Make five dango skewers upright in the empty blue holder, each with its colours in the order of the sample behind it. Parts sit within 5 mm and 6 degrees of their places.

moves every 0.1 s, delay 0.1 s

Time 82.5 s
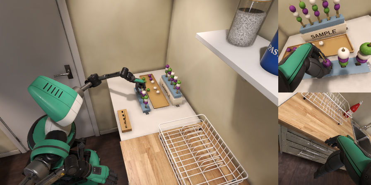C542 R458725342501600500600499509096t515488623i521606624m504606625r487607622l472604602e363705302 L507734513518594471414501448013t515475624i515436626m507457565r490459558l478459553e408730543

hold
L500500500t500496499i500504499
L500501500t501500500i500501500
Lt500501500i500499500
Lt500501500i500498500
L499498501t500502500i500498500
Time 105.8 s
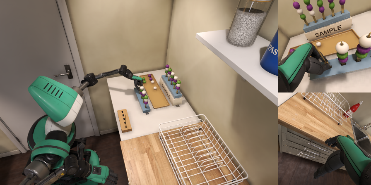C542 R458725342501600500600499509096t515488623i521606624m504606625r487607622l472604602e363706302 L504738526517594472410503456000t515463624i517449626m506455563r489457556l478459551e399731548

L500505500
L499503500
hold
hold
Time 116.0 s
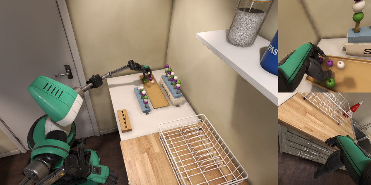C542 R458725342501600500600499509096t515488623i521606624m504606625r487607622l472604602e363705302 L524740576538592496442521422032t515486624i515421626m507457574r490460566l479461559e411730541

L506500509
L502500503501499499500
hold
hold
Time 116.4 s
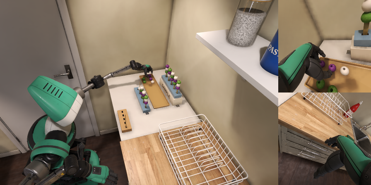C542 R458725342501600500600499509096t515488623i521606624m504606625r487607622l472604602e363705302 L526740579540592499445523420032t515486624i515421626m507457574r490460566l479461559e415729538

L502505498t500497500i500504500
L504512497t500495500i500506500
L505517496t500495500i500506500
L504518497t500495500i500507500
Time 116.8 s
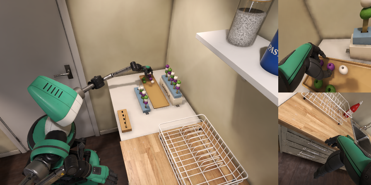C542 R458725342501600500600499509096t515488623i521606624m504606625r487607622l472604602e363705302 L527743579540592499445523420026t515482625i515425626m507457574r490460566l479461559e415730538

L503516498t500496500i500507500
L501512499t500496500i500507500
L500507499t500496500i500507500
Lt500495500i500507500
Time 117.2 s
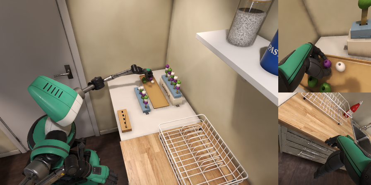C542 R458725342501600500600499509096t515488623i521606624m504606625r487607622l472604602e363705302 L528750578540592499445523420018t515477625i515433626m507457574r490460566l479461559e415733538

Lt500495500i500503499
L500501501t500496499i501506498
Lt500493498i501509497m500500497r500500497l500500498
hold
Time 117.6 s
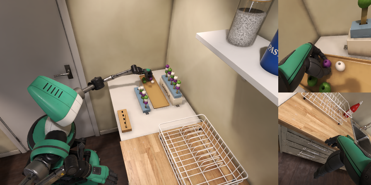C542 R458725342501600500600499509096t515488623i521606624m504606625r487607622l472604602e363705302 L528750578540592499445523420015t516476625i515436626m507456574r490460566l479461559e415733538

Lt500492498i501509498m500500497l501500497
L500499500t499493499i501507499m500500497r500500497
L500491500t499495499i501505499m500500497l500500498
L499481499m500500497e501490500
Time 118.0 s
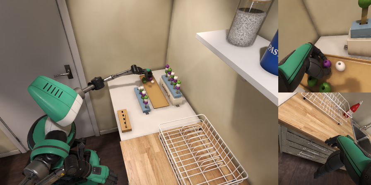C542 R458725342501600500600499509096t515488623i521606624m504606625r487607622l472604602e363705302 L528750578540592499445523420014t515476624i515437626m507456570r491460562l479461556e415733538

L496470493500502500500t500494499r499499499l500499499e498487502
L491463486500504500500
L485464476500507500500
L479469468500509500500
